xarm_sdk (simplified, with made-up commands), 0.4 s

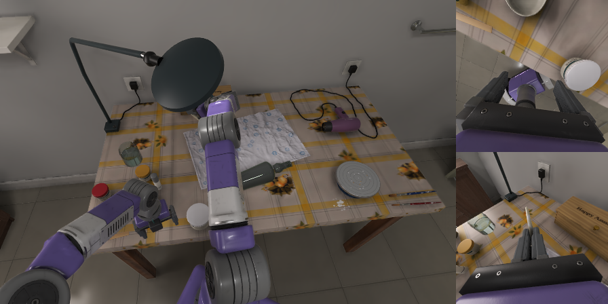R 465 -710 185, 84 -6 -53, -6 -100 3, 8. L 324 -245 114, 0 0 -100, -65 -76 0, 94. Camera 0 -68 897, 25 -56 -79, -91 -41 0
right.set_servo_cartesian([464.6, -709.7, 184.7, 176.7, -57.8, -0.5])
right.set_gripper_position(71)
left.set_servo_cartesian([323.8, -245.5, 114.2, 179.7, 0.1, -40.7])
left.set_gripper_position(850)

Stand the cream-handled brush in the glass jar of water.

right.set_servo_cartesian([545.2, -644.0, 222.7, 188.6, -70.9, -5.1])
right.set_gripper_position(0)
left.set_servo_cartesian([324.0, -245.6, 113.9, 179.7, 0.1, -40.6])
